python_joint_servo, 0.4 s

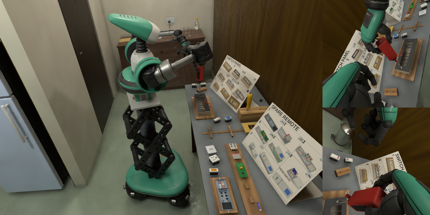R joints 114 13 -106 107 -113 65 -119, 435 94 268, 14 -21 -97, 79 61 -2, 36, tips 18 18 124, 23 69 126, 6 69 125, -10 43 55, -22 42 51. L joints 109 85 -100 120 108 -60 -23, 411 254 288, -1 0 -100, -58 82 1, 7, tips 17 -31 106, 18 -63 108, 7 -43 74, -10 -40 66, -21 -39 60. Torso joints 324. Base. Camera -162 -1321 993, 16 81 -56, 96 -26 -10
right.servo_j([1.990, 0.225, -1.846, 1.867, -1.968, 1.141, -2.084])
right.gripper.move(0.036)
right.move_thumb(0.018, 0.018, 0.124)
right.move_index(0.023, 0.069, 0.126)
right.move_middle(0.006, 0.069, 0.125)
right.move_ring(-0.010, 0.043, 0.055)
right.move_little(-0.022, 0.042, 0.051)
left.servo_j([1.894, 1.484, -1.738, 2.092, 1.883, -1.052, -0.399])
left.gripper.move(0.007)
left.move_thumb(0.017, -0.031, 0.106)
left.move_index(0.018, -0.063, 0.108)
left.move_middle(0.007, -0.043, 0.074)
left.move_ring(-0.010, -0.040, 0.066)
left.move_little(-0.021, -0.039, 0.060)
torso.move(0.324)
base.move(0.000, 0.000, 0.000)

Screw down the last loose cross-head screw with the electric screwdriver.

right.servo_j([2.042, 0.311, -1.853, 1.996, -1.965, 1.278, -1.885])
right.gripper.move(0.020)
right.move_thumb(0.019, 0.055, 0.112)
right.move_index(0.021, 0.050, 0.120)
right.move_middle(0.005, 0.051, 0.118)
right.move_ring(-0.010, 0.043, 0.056)
left.servo_j([1.894, 1.485, -1.738, 2.093, 1.882, -1.052, -0.398])
left.move_middle(0.007, -0.044, 0.074)
